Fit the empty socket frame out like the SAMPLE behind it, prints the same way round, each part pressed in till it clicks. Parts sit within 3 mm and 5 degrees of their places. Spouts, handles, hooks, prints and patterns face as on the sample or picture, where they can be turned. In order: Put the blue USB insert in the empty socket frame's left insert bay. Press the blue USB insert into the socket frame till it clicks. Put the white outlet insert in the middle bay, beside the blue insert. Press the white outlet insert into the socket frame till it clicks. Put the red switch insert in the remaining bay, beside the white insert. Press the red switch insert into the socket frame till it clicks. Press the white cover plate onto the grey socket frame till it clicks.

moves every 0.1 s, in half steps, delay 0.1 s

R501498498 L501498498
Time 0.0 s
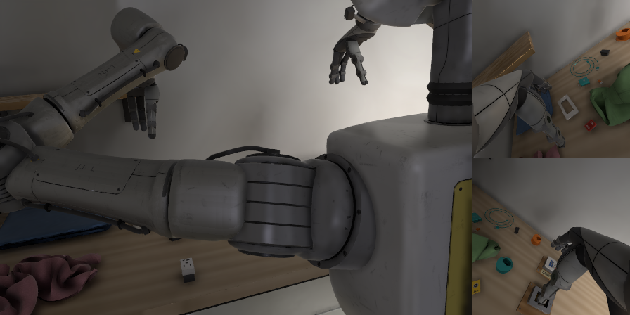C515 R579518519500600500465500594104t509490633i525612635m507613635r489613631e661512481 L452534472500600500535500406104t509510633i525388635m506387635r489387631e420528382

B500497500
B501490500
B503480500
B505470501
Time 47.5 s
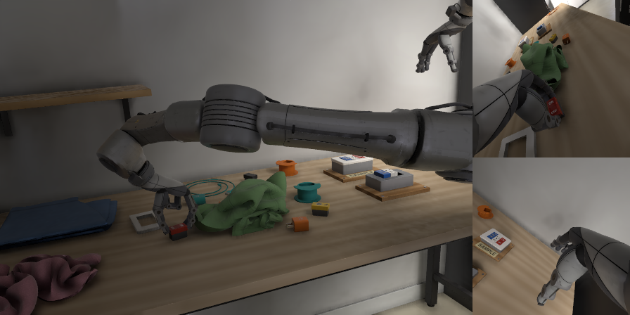C515 R661518565500600500464500593104t509490633i525612635m507613635r489613631e744512528 L460595471500600500415500447039t514476634i525421636m507420635r489456562e502522410

L504434499500496500500t501482496
L508410503500490500500t500482496r500499499
L521400512500486500500t500482496r500498499
L540406525500482500500t500482496
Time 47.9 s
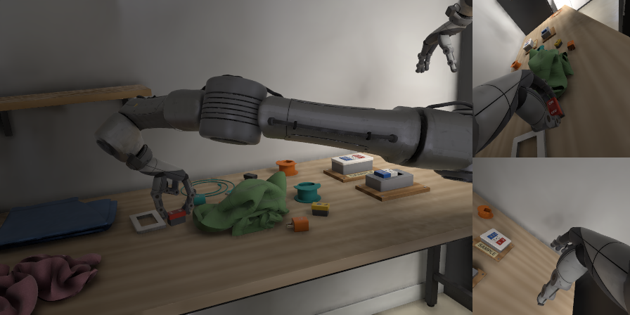C515 R661518565500600500464500593104t509490633i525612635m507613635r489613631e744512528 L461581472500600500418500443039t514476634i525421635m507420635r489454561e503515404

L563430539500478500500t500482496
L579458551500478500500t500482496
L590480557501478498500t500482496
L591492560501478498500t500482496
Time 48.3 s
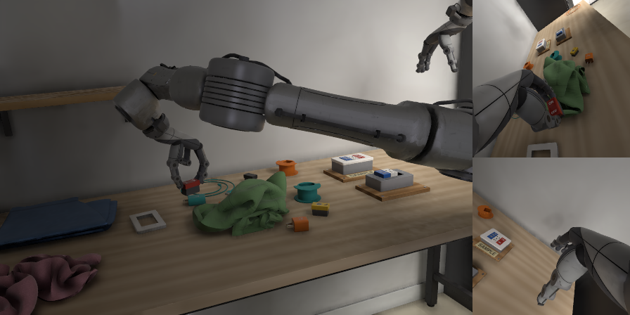C515 R661518565500600500464500593104t509490633i525612635m507613635r489613631e744512528 L475568481499600500428499431039t514476634i525421635m507420635r489453560e505510396

L593498561502478501500t500482496e505486493
L593500561502478501500t500482496e504486501
L593498561503478499500t500482496e503488510
L593500561503480499500t500482496
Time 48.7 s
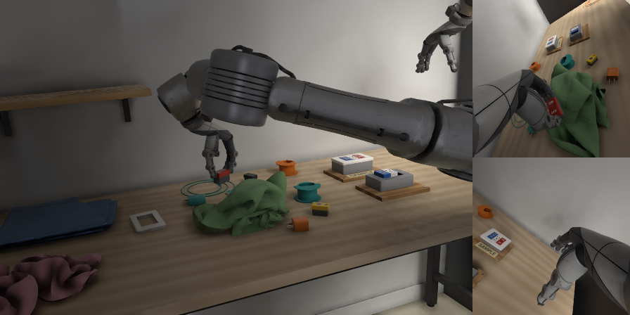C515 R661518565500600500464500593104t509490633i525612635m507613635r489613631e744512528 L494568494499600499440499420039t514476634i525421635m507420635r489453560e506507395

L593498561503480499500t500482496
L593500561502478501500t500482496
L595500561502478501500t500482496
L596500559500478500500t500482496e505482551
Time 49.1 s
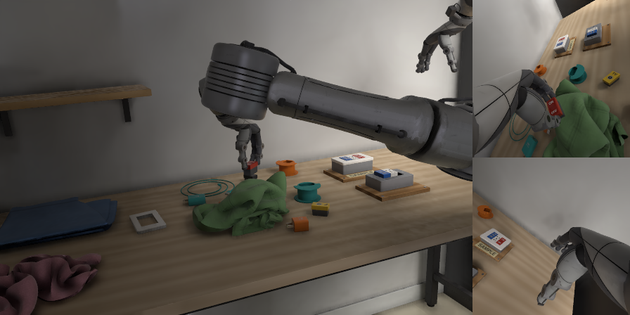C515 R661518565500600500464500593104t509490633i525612635m507613635r489613631e744512528 L513568507499600500454499411039t514476634i525421635m507420635r489453560e506506401

L597500556501478498500t499482496e508480554
L600500548503478499500t499482496e510482555
L603500539502478501500t499482496
L606500531502478501500t499482496
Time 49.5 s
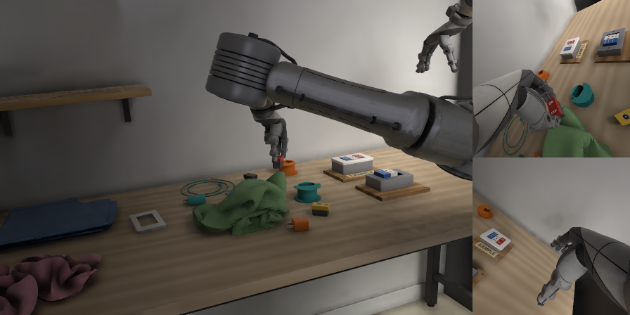C515 R661518565500600500464500593104t509490633i525612635m507613635r489613631e744512528 L534568519500600499469499405039t514476634i525421635m507420635r489453560e508501411

L608500524502478501500t499482496
L610498520503478499500t499482496
L609498515501478498500t499482496e520490571
L607500515501478498500t499482496e526486577
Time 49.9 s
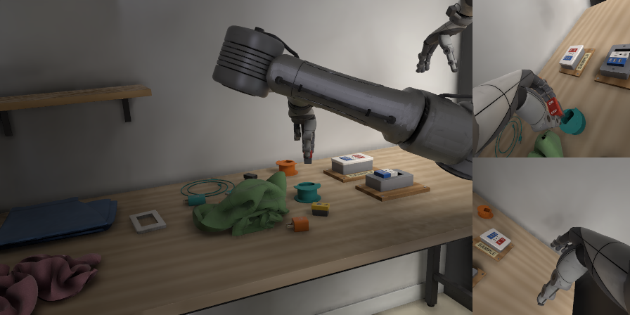C515 R661518565500600500464500593104t509490633i525612635m507613635r489613631e744512528 L557568524499600500485500401039t514476634i525421635m507420635r489453560e511499424

L610500513500478500500t499482496e532486583
L610500513500478500500t499482496e540488591
L610498513501480498500t499482496e551488595
L610496513501480498500t499482496e558484593
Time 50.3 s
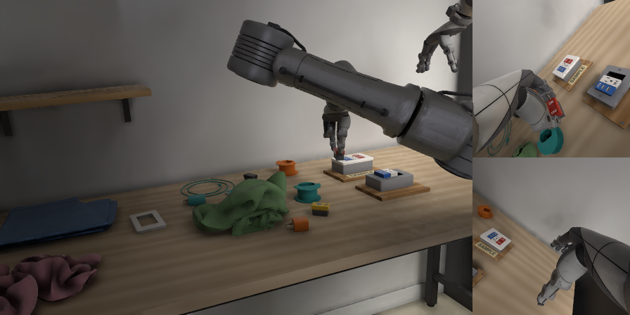C515 R662518565500600500464500593104t509490633i525612635m507613635r489613631e744512528 L580568527499600499501499400039t514476634i525421635m507420635r489453560e520495442

L608498513501478498500t499482496e570484595
L608500513500478500500t499482496e579484594
L605508514502478501500t499482496e588488593
L600520512502480501500t498483496
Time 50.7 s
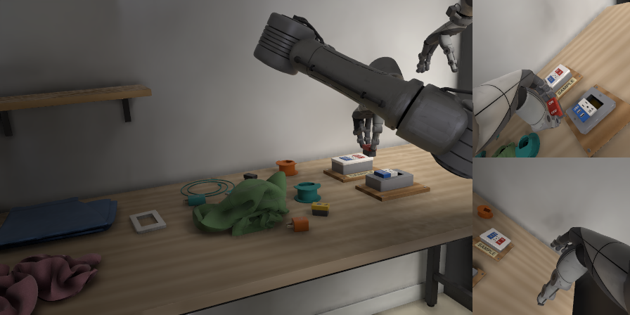C515 R662518565500600500464500593104t509490633i525612635m507613635r489613631e744512528 L604568530500600499517499401039t514476634i525421635m507420635r489453560e537492462

L582536508501482498500t498483496
L556550505501484498500t498482496
L527546501500488500500t498482496
L509530499500494500500t498482496
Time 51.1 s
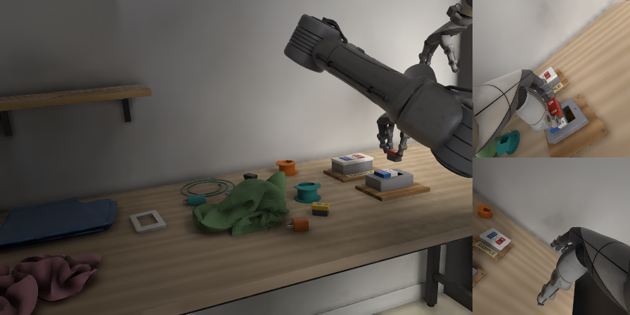C515 R662518565500600500464500593104t509490633i525612635m507613635r489613631e744512528 L620577533500600500530500405039t514476634i525421635m507420635r489453560e550496475

L501514496t498482496
Lt498482496
L497498497500498500500t498482496
L499498497t498482496
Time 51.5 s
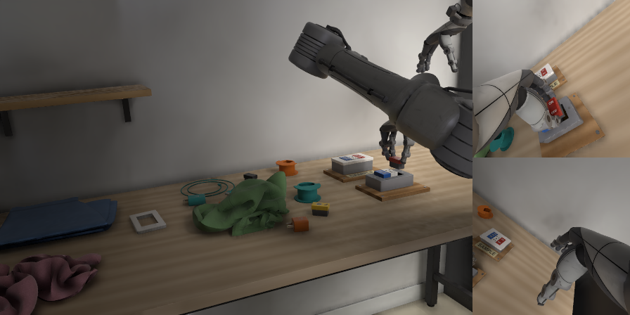C515 R662518565500600500464500593104t509490633i525612635m507613635r489613631e744512528 L620580533500600499532500405039t514476634i525421635m507420635r489453560e550497476

Lt498482496m500508498
L499498497t498482496
Lt498482496
Lt498482496
Lt498482496
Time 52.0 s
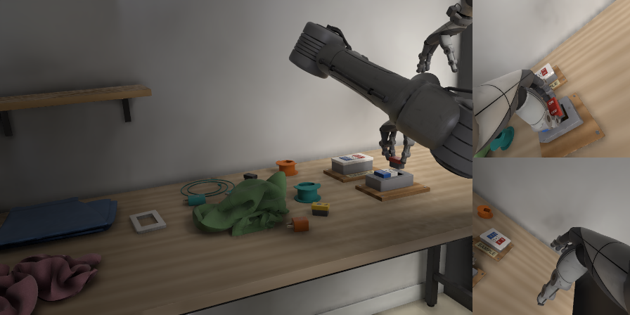C515 R662518565500600500464500593104t509490633i525612635m507613635r489613631e744512528 L620580533500600499532499405039t514476634i525421635m507420635r489453560e550497476

Lt498482496
Lt498482496
Lt498482496
L497500497t497482496
L495500496t497482496
Lt497482496
L497498497t497482496
Lt497482496
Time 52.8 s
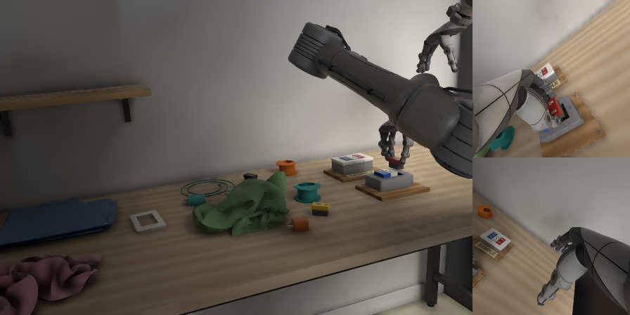C515 R662518565500600500464500593104t509490633i525612635m507613635r489613631e744512528 L619580532500600499532499405039t514476634i525421635m507420635r489453560e550497476

Lt497482496
L499500497t497482496
L501502498t497482496e504498501
L501508498503500499500t497482496
L501512498t497482496
L499518497t497482496
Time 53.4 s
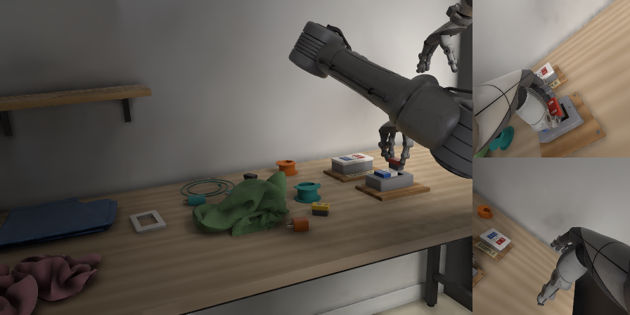C515 R662518565500600500464500593104t509490633i525612635m507613635r489613631e744512528 L620581532500600500532500405039t514476634i525421635m507420635r489453560e550498477

L499522497t497482496
L499524497t497482496
L499522497t497482496
L499516497t497482496
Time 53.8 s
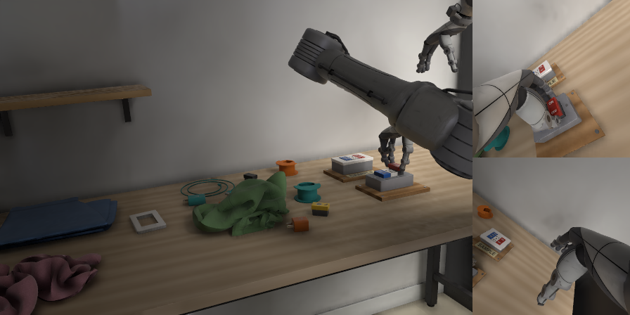C515 R662518565500600500464500593104t509490633i525612635m507613635r489613631e744512528 L620586533500600500532500405039t514476634i525421635m507420635r489453560e550502478

L499508497t497482496
Lt497482496
Lt497482496
Lt497482496
Lt498488498i500506499m500505499
Lt499497500i500501500m500501500
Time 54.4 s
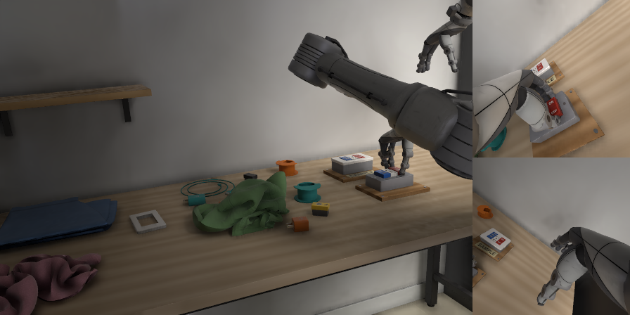C515 R662518565500600500464500593104t509490633i525612635m507613635r489613631e744512528 L620588533500600500532500405039t514476634i525421635m507420635r489453560e550503479

Lt500501500i500499500m500499500
hold
Li500499500m500499500
Lt500501500i500499500m500499500
Lt500503500i500496500m500496500
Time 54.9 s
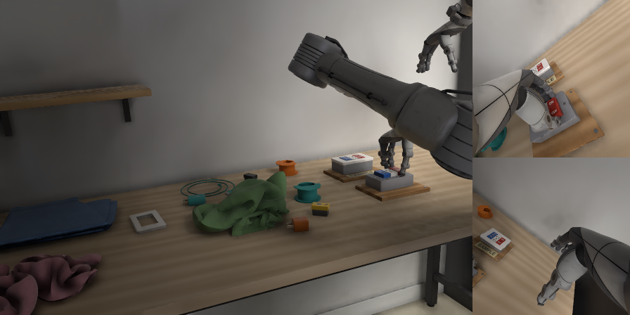C515 R662518565500600500464500593104t509490633i525612635m507613635r489613631e744512528 L620588533500600500532500405043t514478634i526419635m507419635r489453560e550503479

Lt499504500m500497500
Li500498500r500501503
Lm500501500r500501505
Li500501500r500501506
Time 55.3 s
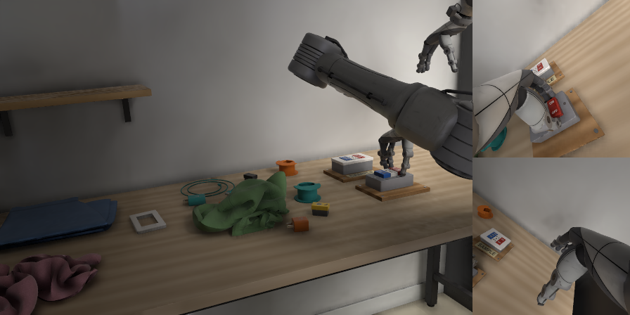C515 R662518565500600500464500593104t509490633i525612635m507613635r489613631e744512528 L620588533500600500532500405050t513482634i526416635m507415635r489454562e550503479

Lr500501506
Lr500502505
Lr500502504
L499494497
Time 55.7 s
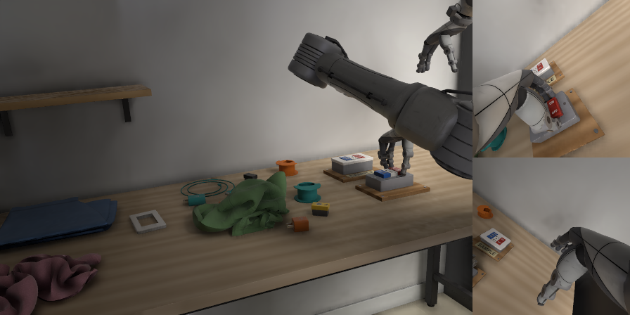C515 R662518565500600500464500593104t509490633i525612635m507613635r489613631e744512528 L620588533500600500532500405049t513482634i526416635m507417635r489456569e550503479

L499482496
L501474492r500500501
L505474479
L509482469e504484495
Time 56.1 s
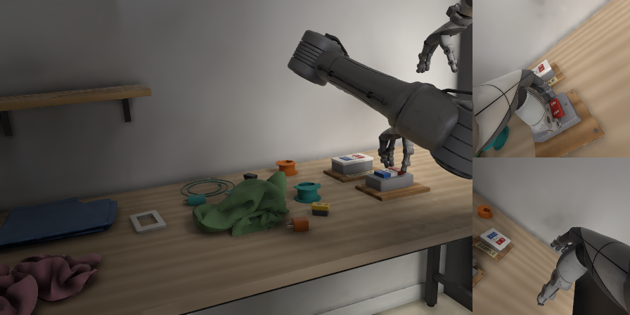C515 R662518565500600500464500593104t509490633i525612635m507613635r489613631e744512528 L620585532500600500532500405049t513482634i526416635m507417635r489456571e550500477

L510494465e507488498
L508506471
L505512480
L501516490
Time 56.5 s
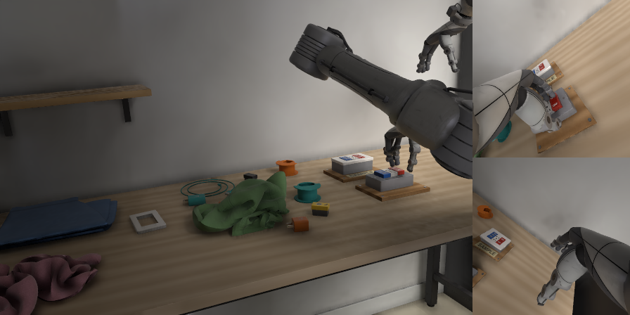C515 R662518565500600500464500593104t509490633i525612635m507613635r489613631e744512528 L622584526500600501532501405049t513482634i526416635m507417635r489456571e551499477

L499518496
L499518496
L499526496
L499530496m499499501
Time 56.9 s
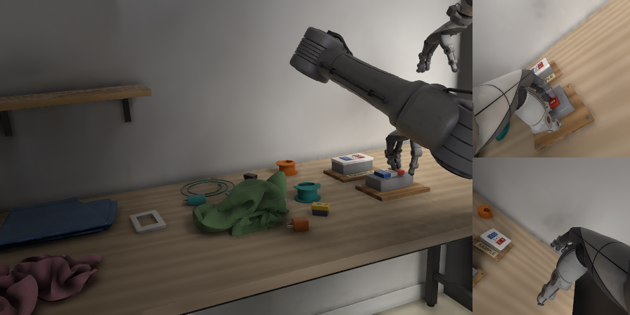C515 R662518564500600500464500593104t509490633i525612635m507613635r489613631e744512528 L622586525500600502533502405049t513482634i525417635m507417634r489456571e551501478

L499530496
Li501499501m500498502
L498528495i501498501
Lm500497502
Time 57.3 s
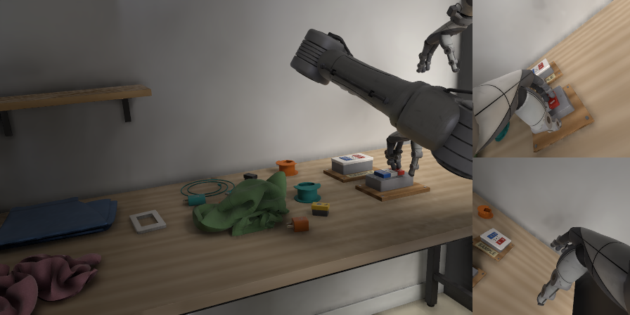C515 R662518565500600500464500593104t509490633i525612635m507613635r489613631e744512528 L622586525499600505533505406048t513482634i525417635m507418634r489456571e551501479

L498522495t500503500i501495502m500494503
L498504495t499506500i502491502m500489503
L497486497t499509500i502486501m500484502
L496472501t498510499i502481499m500480500e496474486
L488456498496498499500t498511500i500488499m500486499
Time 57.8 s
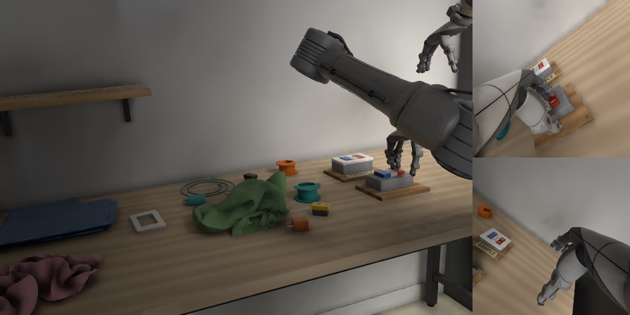C515 R662519565500600500464500593104t509490633i525612635m507613635r489613631e744512528 L622585525500600501532501405067t512489634i527406636m507405637r489456571e551498477

L465440492498494499500t498511500i499492499
L437436492500488500500t498511500i499494500m500495500
L411456494500482500500
L397478497500476500500e444490444
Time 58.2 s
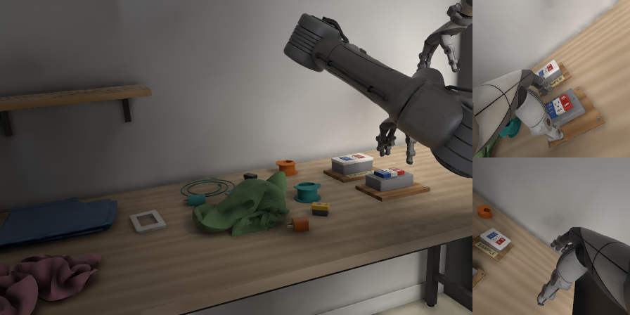C515 R662518565500600500464500593104t509490633i525612635m507613635r489613631e744512528 L613573525500600501538501408094t510503634i526393635m507393636r489456571e542492467

L391492497500474500500t500501500e445498446
L389496495499474502500e447506447
L390498493499474502500e448510448
L389500495500474500500e452512449
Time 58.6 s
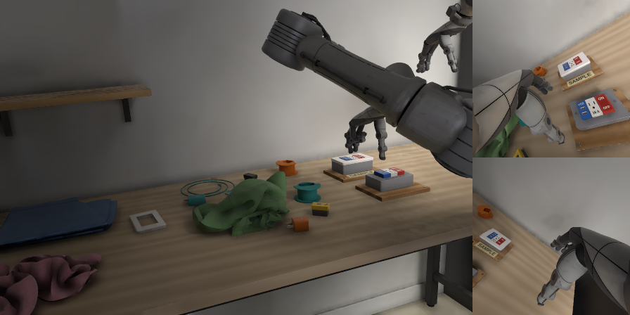C515 R662518565500600500464500593104t509490633i525612635m507613635r489613631e744512528 L589572524500600500555500416097t509505634i526392635m507392636r489456571e530492454

L391498495500474500500e456512450
L389500495499474502500e462514452
L391500495499474502500e465514454
L391500495499474502500e469512455
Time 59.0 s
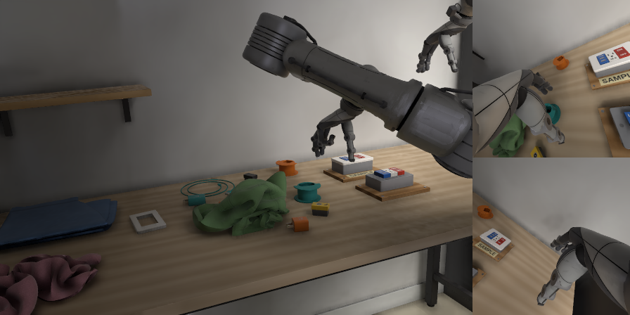C515 R662518565500600500464500593104t509490633i525612635m507613635r489613631e744512528 L565572524501600500570500429097t509505634i526392635m507392636r489456571e521494443

L391498495501474503500e472512458
L392498493501476503500e475514462
L391498491500476500500e479514465
L392498487500474500500e480512465
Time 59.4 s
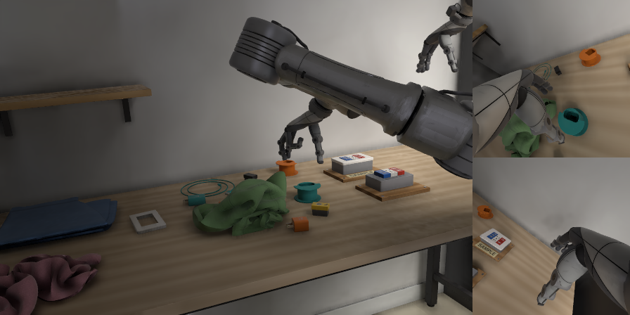C515 R662518565500600500464500593104t509490633i525612635m507613635r489613631e744512528 L545572523500600500581500441097t509505634i526392635m507392636r489456571e516496436

L393498479501474503500e481512464
L396498470501474503500e484512462
L400498460501474503500e483512458
L402498453500474500500e484512456
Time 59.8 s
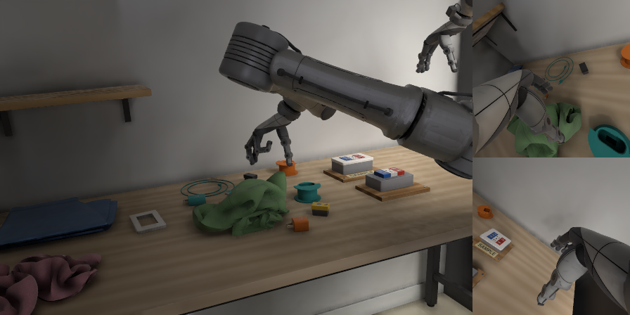C515 R661518565500600500464500593104t509490633i525612635m507613635r489613631e744512528 L519572518500600500591500460097t509505634i526392635m507392636r489456571e511499423

L404498449500474500500e486510455
L405500445499474502500
L407500446499474502500
L407498446499474502500
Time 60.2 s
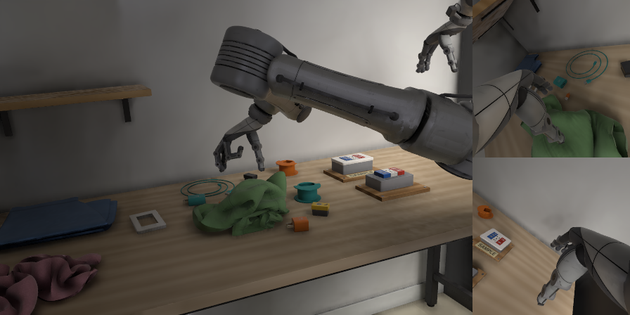C515 R661518565500600500464500593104t509490633i525612635m507613635r489613631e744512528 L498572507500600500598500478097t509505634i526392635m507392636r489456571e508502413

L407498446499474502500
L407498446500474500500e495508473
L407498446502474501500e497504478
L407496446501476503500
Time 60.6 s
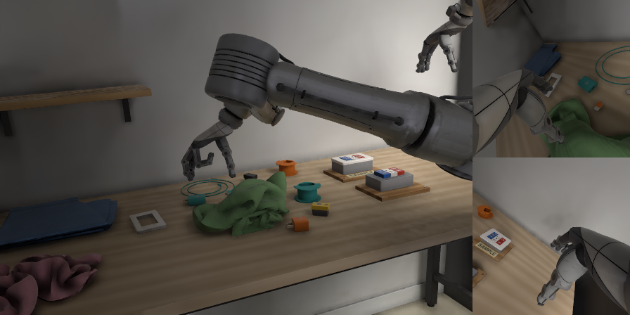C515 R661518565500600500464500593104t509490633i525612635m507613635r489613631e744512528 L477572496501600500600499497097t509505634i526392635m507392636r489456571e507504405

L405498445499476502500
L405502451499474502500
L404514466499474502500
L405526487499474502500e498514554
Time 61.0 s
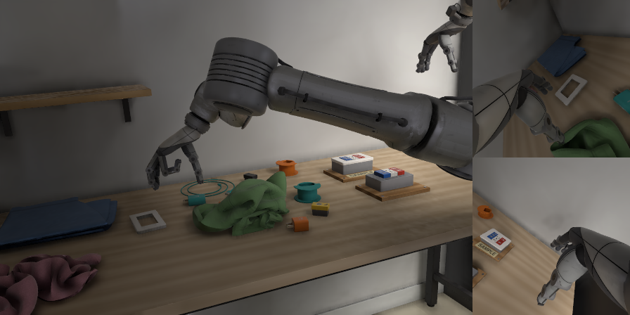C515 R661518565500600500464500593104t509490633i525612635m507613635r489613631e744512528 L456573486501600501599499516097t509505634i526392635m507392636r489456571e506507404

L417542519499474502500e500522589
L431552544499476502500e504534614
L451554555501478503500e508542620
L467546552501482504500
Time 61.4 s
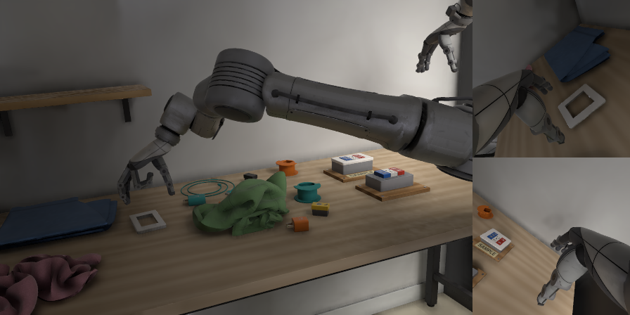C515 R661518565500600500464500593104t509490633i525612635m507613635r489613631e744512528 L438583490502600500594498534097t509505634i526392635m507392636r489456571e506513424

L482532538501488504500
L493518525501492503500
L500506511
L503500503
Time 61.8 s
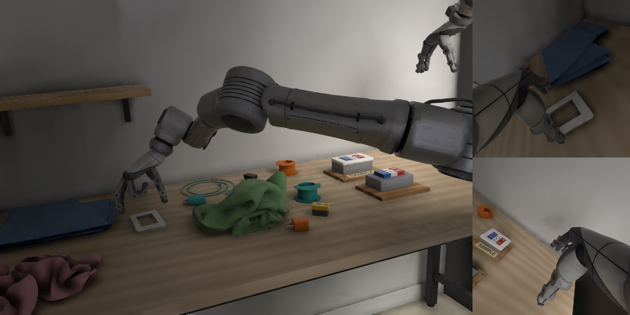C515 R661518565500600500464500593104t509490633i525612635m507613635r489613631e744512528 L434589497501600500591499542097t509505634i526392635m507392636r489456571e508518435

hold
hold
hold
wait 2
L504496499
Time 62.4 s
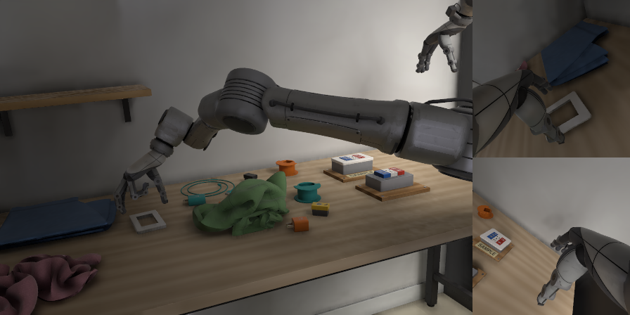C515 R661518565500600500464500593104t509490633i525612635m507613635r489613631e744512528 L434589498500600501591500542097t509505634i526392635m507392636r489456571e508518435

L506496500
hold
L503496497
hold
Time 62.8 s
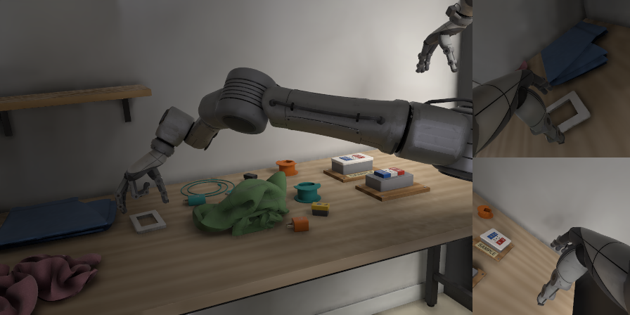C515 R661518565500600500464500593104t509490633i525612635m507613635r489613631e744512528 L435589498500600501591500542097t509505634i526392635m507392636r489456571e508518435

hold
L503504499499500502500
L503516497
L503528497497500503500i499501500
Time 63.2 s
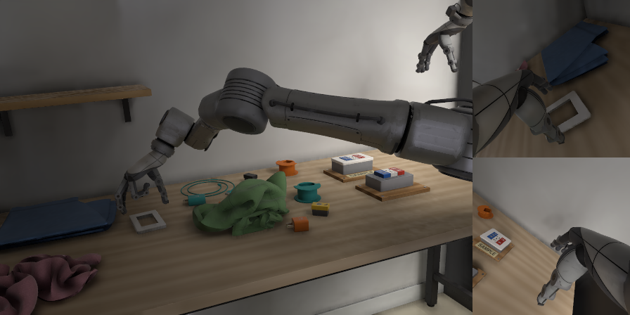C515 R661518565500600500464500593104t509490633i525612635m507613635r489613631e744512528 L435591498499600500591500542097t509505634i526392635m507392636r489456571e508519435

L503534497t500492501i499505501m500504500r500500499
L503534497t500499500i500502500m500501500r500501500
L503530497t500498500i500503500m500504500r500501500
L503524497t500499499i500503499m500504499r500500501
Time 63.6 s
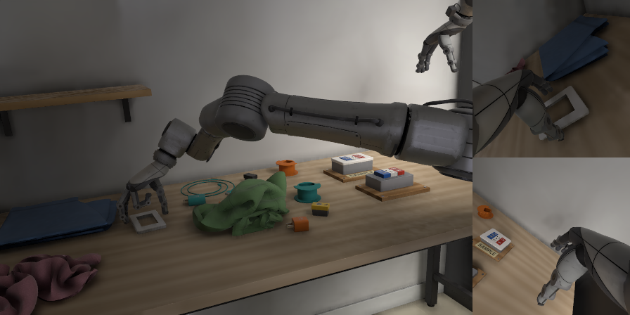C515 R661518565500600500464500593104t509490633i525612635m507613635r489613631e744512528 L435598497499600499591502542091t510502634i526396636m507395636r489457571e508522436

L503518499i500503500m500504500
L503508499t500498500i500501500m500501500r500499500
Lt500487501i500506501m500507500r500499497
L503504499t500499500i500501500m500501500r500500499
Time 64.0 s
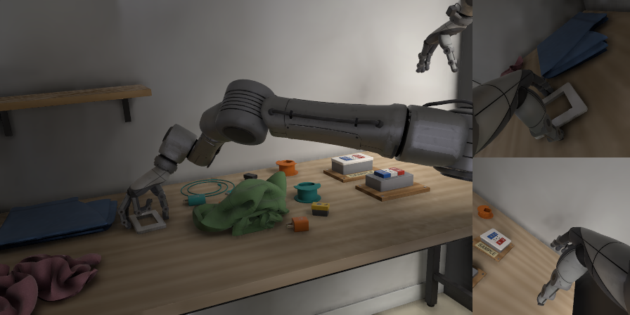C515 R661518565500600500464500593104t509490633i525612635m507613635r489613631e744512528 L435600497499600499591502542084t510500634i525400636m507399635r489456571e508524436

Lt500498500m500501500r500500501
Lt501496500i500502500m500502500
Lt501493500i500507500m500506500r500500501
Lt502489500i500510500m500509500
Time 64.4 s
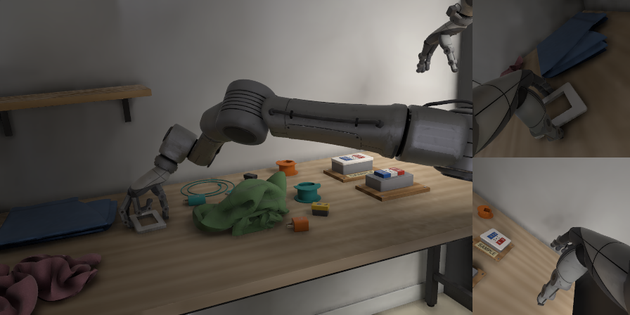C515 R661518565500600500464500593104t509490633i525612635m507613635r489613631e744512528 L435600497499600499591501542079t511498634i525404636m507402635r489456572e508524436

Lt502487500i500510499m500512500
Lt500498501i500499500m500503501
Lt501486501i500503500m500504500r500500498
Lt501474499i499509500m500509499r500500497
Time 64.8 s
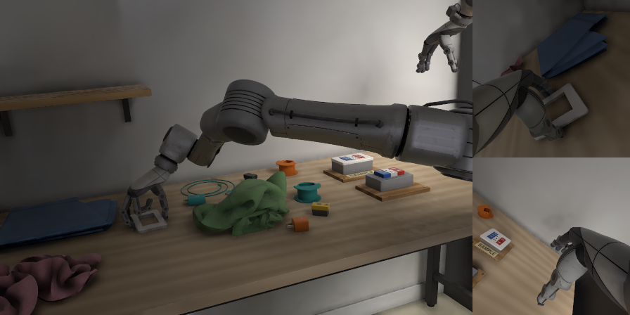C515 R661518565500600500464500593104t509490633i525612635m507613635r489613631e744512528 L435600498499600499591502542075t511497634i526406636m507407635r489456571e508524436

Lt502467497i499514500m500513498r500500497
Lt502468497r500500497
Lt502468496i499515499m500515497r500500497
Lt502468497r500500497
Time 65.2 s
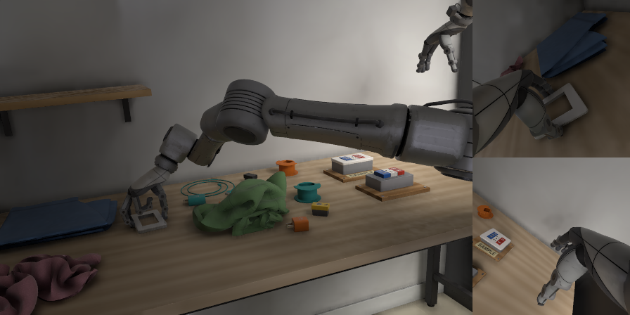C515 R662518565500600500464500593104t509490633i525612635m507613635r489613631e744512528 L435600498499600499591501542072t511495634i526407636m507406635r489456567e508524436

Lt502468497r500500497
L499500496t502468497m499514498r500499497
L502488494t502467497r500499497
L505466491499502502500t502467497r500499497
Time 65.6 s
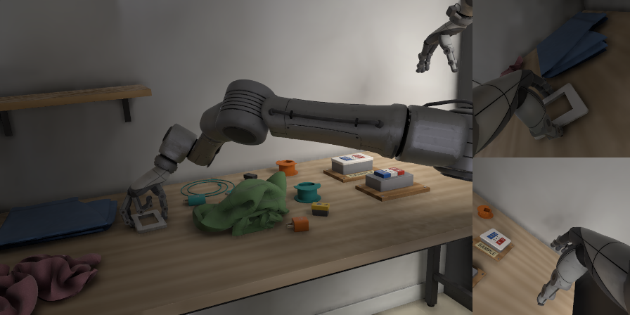C515 R661518565500600500464500593104t509490633i525612635m507613635r489613631e744512528 L435600497499600499591501542072t511495634i526407636m507407635r489455563e508523436

L514436479499506502500t502468497e499456468
L523414464500512500500t502468497r500499498
L536410447500518500500t502468497
L547418440500522500500t502468497r500499499
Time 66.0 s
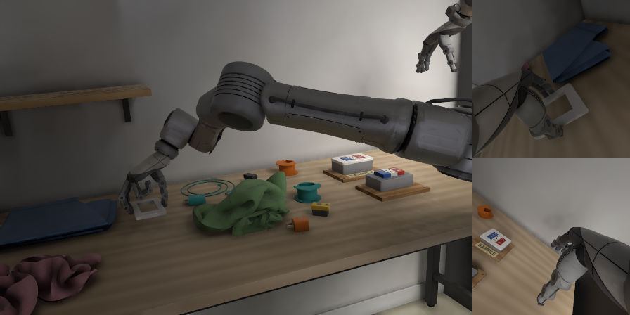C515 R661518565500600500464500593104t509490633i525612635m507613635r489613631e744512528 L439585491498600499594503534072t511495634i526407636m507407635r489454560e506512421

L566432451500524500500t502468497
L585446475499526497500t502468497
L597464509499526497500t502468497e505478462
L601480534499526497500t502468497e506482494
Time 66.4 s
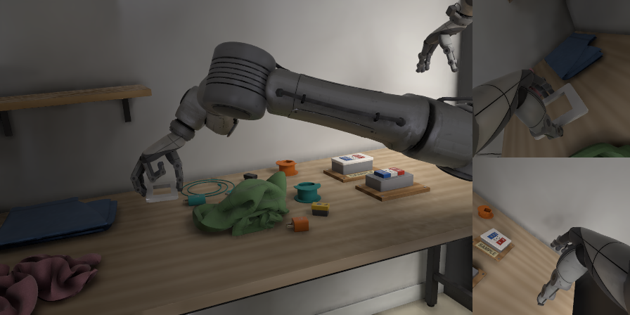C515 R661518564500600500464500593104t509490633i525612635m507613635r489613631e744512528 L456573485497600500599503517072t511495634i526407636m507407635r489454560e506506403

L602490549499526497500t502468497e505486515
L598496554499526497500t502468497
L597498556499526497500t502468497
L599500556501526498500t502468497
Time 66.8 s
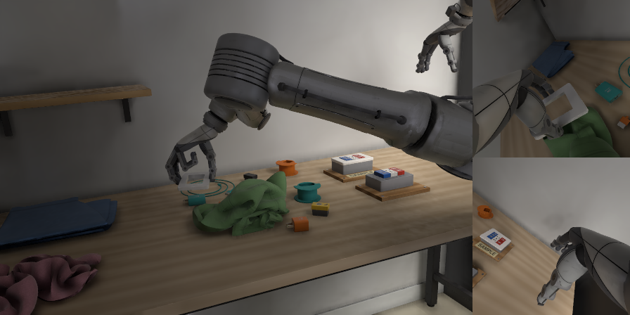C515 R661518565500600500464500593104t509490633i525612635m507613635r489613631e744512528 L476572496498600500600502497072t511495634i526407636m507407635r489454560e507504407

L597498556500526500500t502468497
L597498556500526500500t502468497e510486548
L598498554501526498500t502468497e512486551
L598498554501526498500t502468497e513488553
